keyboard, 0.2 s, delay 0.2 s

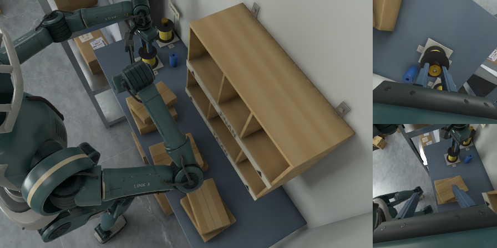R -155 740 513, -25 82 51, 90 0 44, 82. L -144 940 822, 0 100 -1, -67 1 74, 29. Base. Camera 1053, 2 90 44, 100 -2 0

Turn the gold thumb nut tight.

L> z15
